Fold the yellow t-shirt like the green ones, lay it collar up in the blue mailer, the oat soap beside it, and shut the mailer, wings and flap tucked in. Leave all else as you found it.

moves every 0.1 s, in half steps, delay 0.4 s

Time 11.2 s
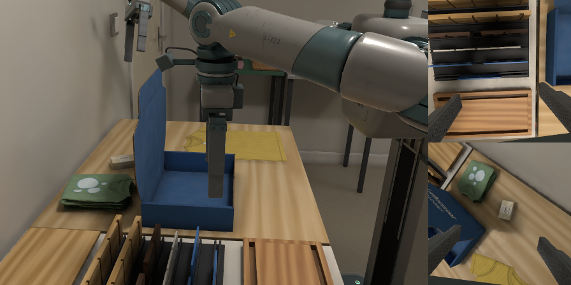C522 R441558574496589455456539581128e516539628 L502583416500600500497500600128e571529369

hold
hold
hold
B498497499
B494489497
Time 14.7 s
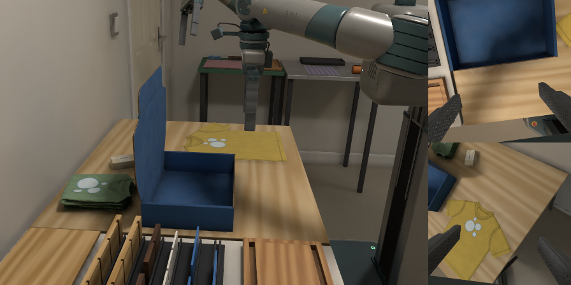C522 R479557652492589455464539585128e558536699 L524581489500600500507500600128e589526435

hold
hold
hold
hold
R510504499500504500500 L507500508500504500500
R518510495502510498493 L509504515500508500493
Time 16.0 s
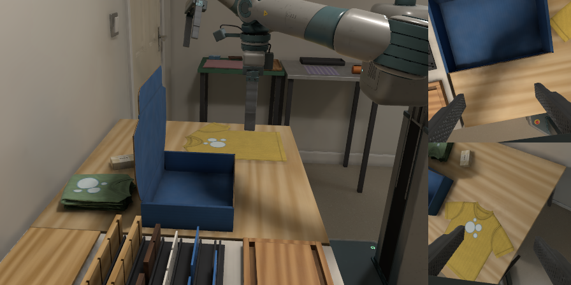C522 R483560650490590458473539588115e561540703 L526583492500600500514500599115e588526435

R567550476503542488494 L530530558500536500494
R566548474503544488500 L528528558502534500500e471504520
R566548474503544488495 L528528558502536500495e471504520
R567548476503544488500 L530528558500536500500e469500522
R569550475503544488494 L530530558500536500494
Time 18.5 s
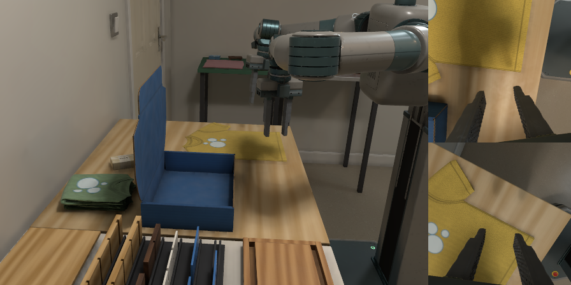C522 R549611624492600496597509522047e567559709 L553614551500600500599500517047e554536467

R523512490500514496500
R512506495500508498497 L507502510502504502497
R506500498500502500497 L502500504502502502497
hold
R502498500 L502498500500500500500
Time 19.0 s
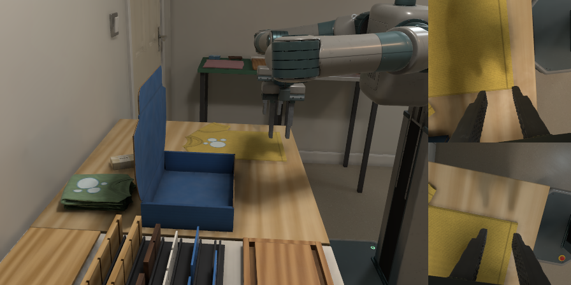C522 R561619620499600500600501497042e564563703 L558619561500600499600500496042e547540478

R502498500500500500500 L502498500
hold
hold
hold
hold
hold
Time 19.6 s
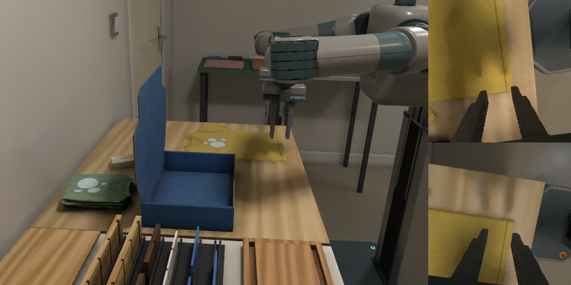C522 R562620619500600500600500494039e564564702 L558620562500600500600500494039e547541479

L504496500
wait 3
R502508500 L502508500
R502520500 L500520500
R502540498 L500540500
R500556496 L500556500
R500566496 L500566500e500540502
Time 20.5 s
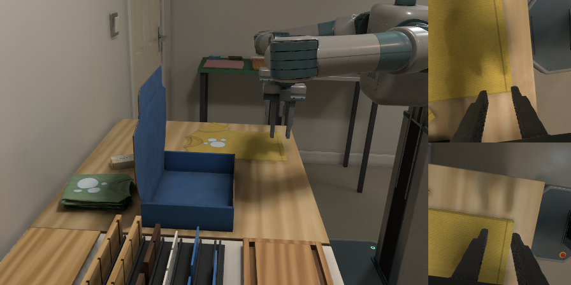C522 R562620619500600500600500493039e564564702 L558619562500600500600500494039e547540479

R500568496 L500568498
R502558498 L498558498
R502544498 L500544498
R502524498 L500526500
R502512500
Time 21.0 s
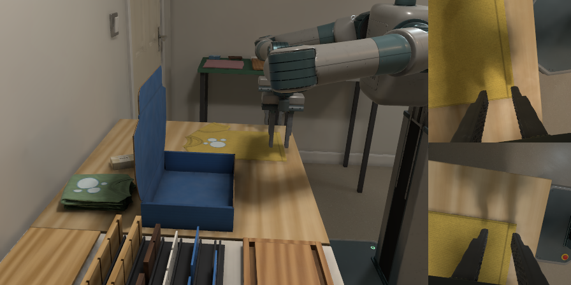C522 R562629619500600500600500493039e565570702 L558629562500600500600500494039e547546479

hold
hold
hold
hold
R502500500 L502500500
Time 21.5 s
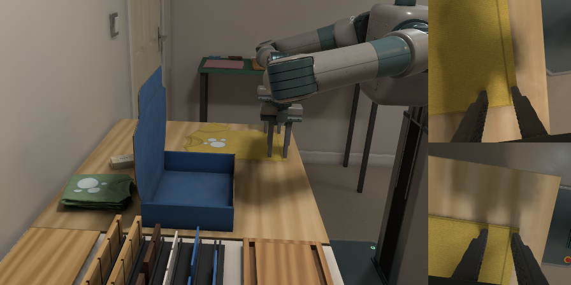C522 R562637618500600500600500494039e567575702 L558637562500600500600500494039e547551480

R502502500 L502502500
R502504500 L502504500
R502506500 L502504500
R502506500 L502504500
R502506500 L502504500
R502506500
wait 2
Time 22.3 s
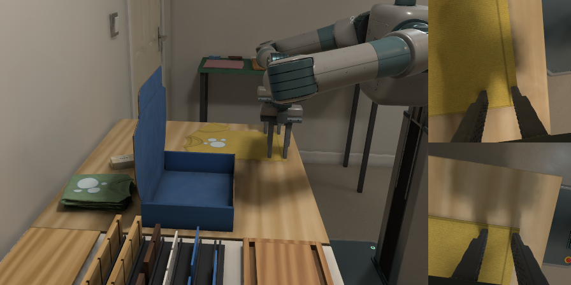C522 R562638618500600500600500493039e567576702 L558637562500600500600500494039e547552480

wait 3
R502504500 L502502500
R502502500
hold
L502502500
R502504500500500500496 L502502500500500500496
hold
hold
R500502500 L502504500
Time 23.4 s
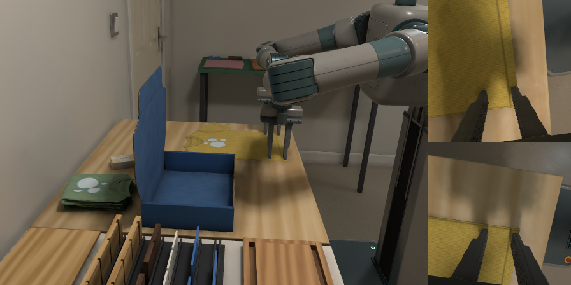C522 R562638618500600500600500493039e568576702 L558638562500600500600500494039e547552480

R502502500500500502494 L502504500500500500495
hold
R502504500 L500502500
hold
hold
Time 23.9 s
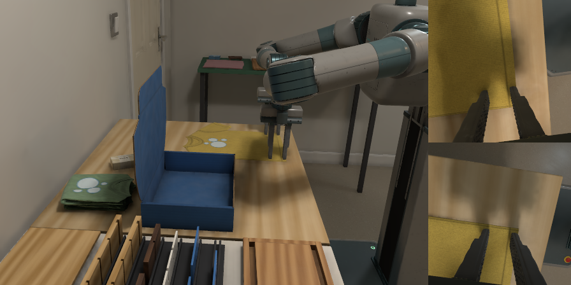C522 R562638618501600500600499493035e568576702 L558638562500600500600500494035e547553480

hold
L502504500
R502502500
hold
L502502500
R502504500
hold
hold
L500504500
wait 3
L502502500
hold
hold
L502504500
R502502500
hold
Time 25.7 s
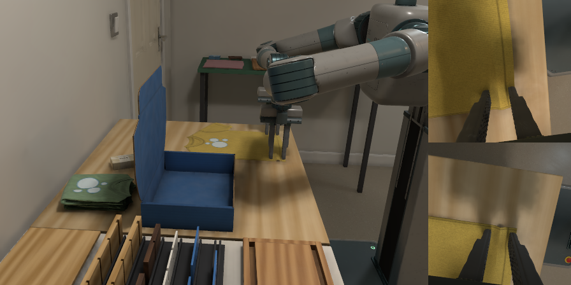C522 R562638618500600500600500493029e568576702 L558638562500600500600500494030e547553480

R502504500
L502502500
hold
hold
L500504500
hold
hold
hold
L502502500
hold
hold
L502504500
hold
R502502500
hold
R502504500 L502502500
hold
hold
L500504500
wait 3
L502502500
hold
L502504500
hold
hold
R502502500500500500496 L502502500500500502494
hold
R500504500
L500504500500500500500
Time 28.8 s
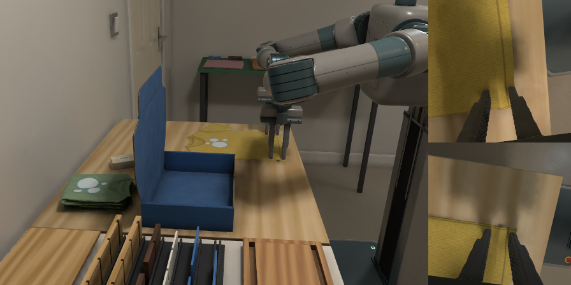C522 R562638618500600500600500493029e568576702 L558638562500600500600500494030e547553480

hold
hold
hold
hold
hold
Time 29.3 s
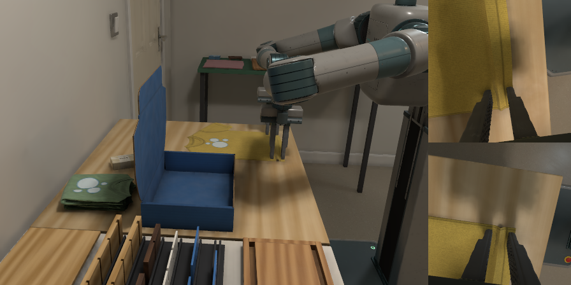C522 R562638618500600500600500493025e568576702 L558638562500600500600500494024e547553480

hold
hold
hold
L502502500
hold
hold
L500504500
R502502500
hold
hold
R500504500
hold
L502502500
hold
hold
L500504500
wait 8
L502502500
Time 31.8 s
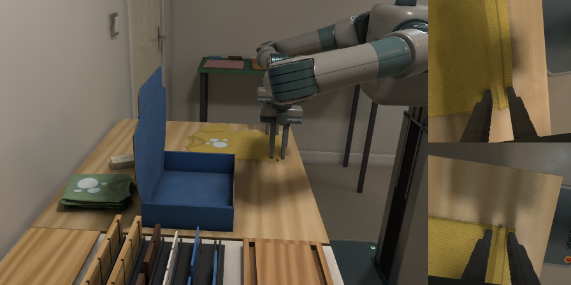C522 R562638618500600500600500493025e568576702 L558638562500600500600500494024e547553480

hold
hold
L502504500
R502502500
hold
R502504500
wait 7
L500502500
hold
hold
R502502500500500500494 L502504500500500500496
hold
R500504500
L502502498500500502497
hold
L502504498
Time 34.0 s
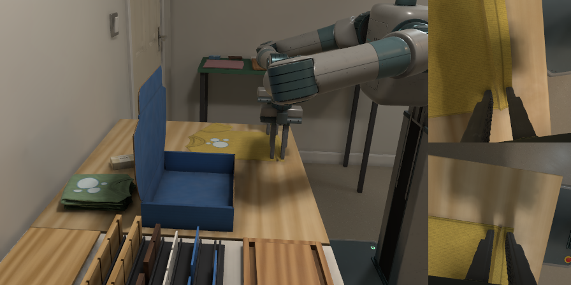C522 R562638618500600500600500493019e568576702 L558638562500600500600500494021e547553480

R502504500500500502496 L500504500500500500497
hold
R502502500500500502497
R502504500
R502504500500500500497 L502504500500500500495
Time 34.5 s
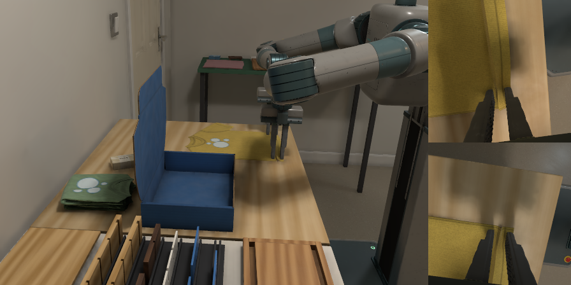C522 R562638618501600500600499493019e568576702 L558638562500600500600500494015e547553480

hold
R500504500500500500497 L502504500500500500497
hold
hold
hold
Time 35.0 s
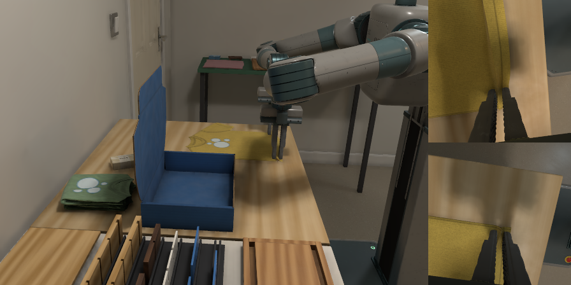C522 R562638618500600500600500493010e568576702 L558638562500600500600500494010e547553480

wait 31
R502502500
hold
R502504500
hold
hold
hold
hold
hold
hold
hold
hold
hold
hold
hold
hold
hold
hold
hold
hold
hold
hold
hold
hold
R502498500 L502496498
R504490500 L504488498
R506474500 L508474497
R510458499 L510460499500500502495
R512446501 L512448499
R512442501502498500500 L514442499
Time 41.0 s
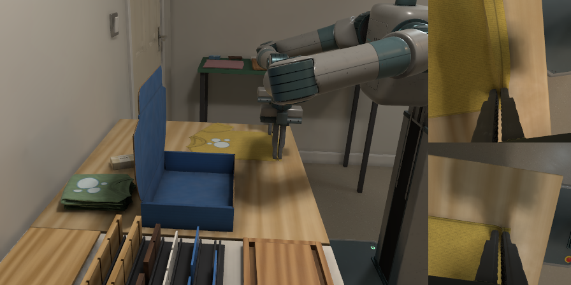C522 R562638618500600500600500493006e568576702 L558638562500600500600500494006e547553480

R514442501502498498500 L516440499498500498500
R516440499502500496500 L518440499498500496500
R520442499499500492500 L522442499497500492500
R522442499499500490500e484446497 L524442500499500490500
R526444498499500488500e484434503 L526444498499500488500
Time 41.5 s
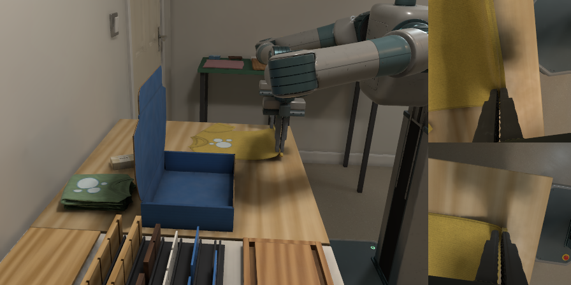C522 R563630618500600500600500493005e566572702 L559630561499600500600501494003e547548479

R526442498499500488500e486436501 L526442498499500488500
R526442498499500488500e490448501 L526444498499500488500
R526442498499500488500 L526442498499500488500
R526442498499500488500 L526442498499500488500
R526442498499500488500 L526442498499500488500
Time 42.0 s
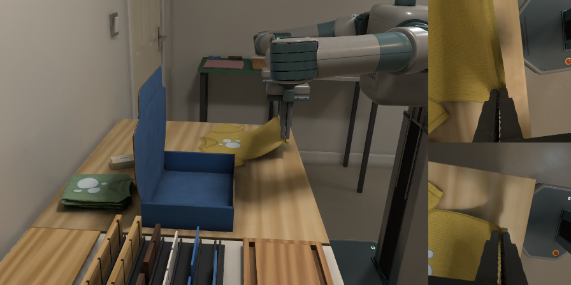C522 R567619618505600500600495494005e563563701 L563619561504600499600496494003e547540479

R526442498499500488500 L526442498499500488500
R526442498501500488500 L526442500499500488500
R524442498501500490500 L524442500499500488500
R522442499499500492500 L522442499e506460500
R518442499500500494500 L518440499e506460500
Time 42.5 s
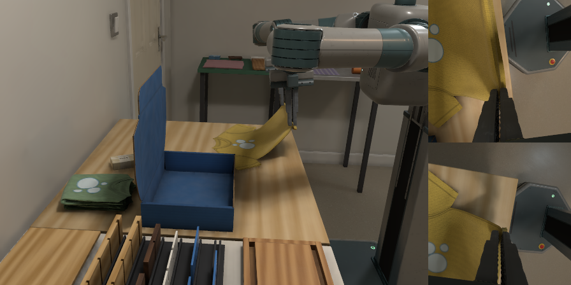C522 R571607618513599499599487494005e561554701 L568607561512599499599488494003e548533478

R514440499 L514440499e508458497
R512440499 L512440499500500498500
R510440499 L510440499
R510440499 L510440499
R510438499 L510440499
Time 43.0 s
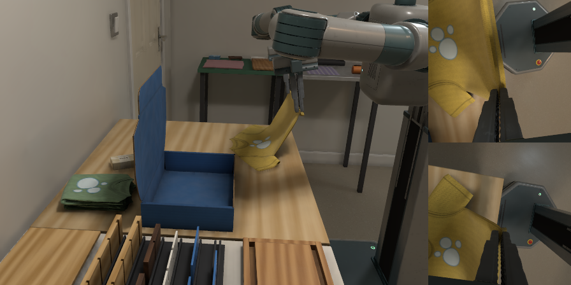C522 R576595617519598499598481494005e559546700 L572595561519598499598481494003e549526478

R510440499e500452496 L510440499
R510440499e506434504 L510440499
R510440499e510424505 L512438501
R510440499e513428507 L512440501
R510438499e510440501 L512438501
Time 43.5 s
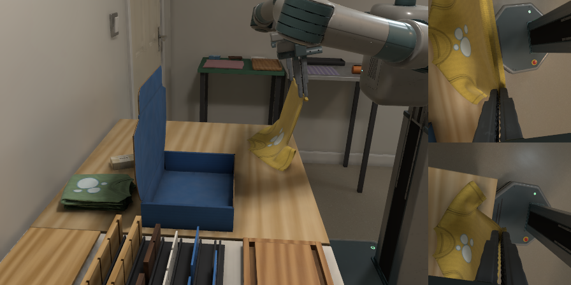C522 R577583617520598499598480494005e558538699 L574583561519598499598481494003e550518478

R512440501e508454497 L510440499
R510440499 L510440499
R510444499 L510444499
R508454499 L508456499
R508468499 L506468500
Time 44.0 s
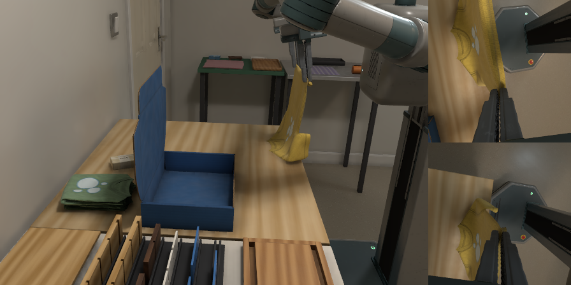C522 R579571617520598499598480494005e560524699 L576571561519598499598481494003e553510478

R506482500 L506482500
L504490500
R502496500
hold
hold
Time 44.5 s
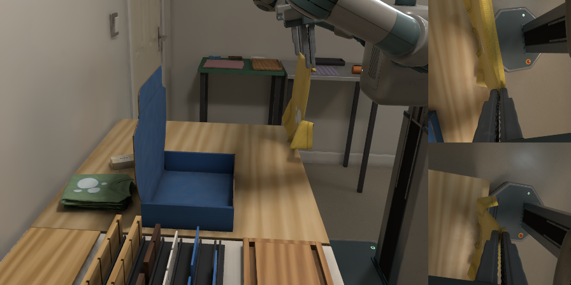C522 R581561617520598499598480494005e561517699 L577561560519598499598481494003e555504478

hold
hold
hold
hold
hold
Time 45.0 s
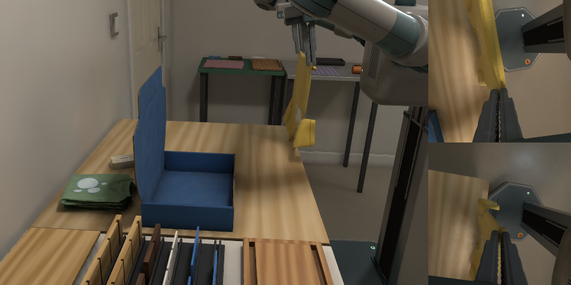C522 R581560617520598499598480494005e561516698 L577560560520598499598480494003e555503478

hold
hold
hold
hold
hold
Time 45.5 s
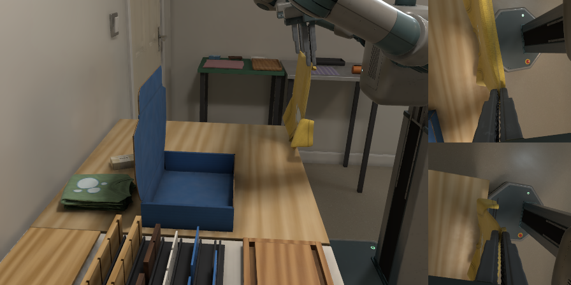C522 R581560617520598499598480494005e561516698 L577560560520598499598480494003e555503478

hold
hold
hold
hold
hold
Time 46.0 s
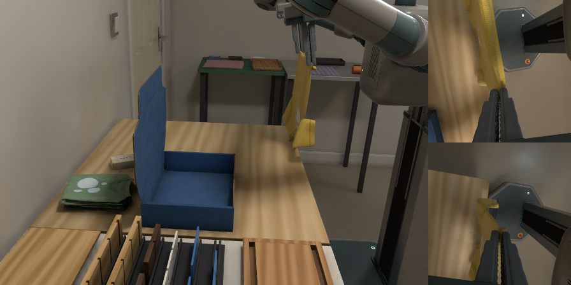C522 R581560617520598499598480494005e561516698 L577560560520598499598480494003e555503478

R496500500 L496500500
R490502501 L490504501
R478508501 L478508501
R466512502 L466512502
R458518503e503508508 L458516503
R456520503e507498512 L456520503
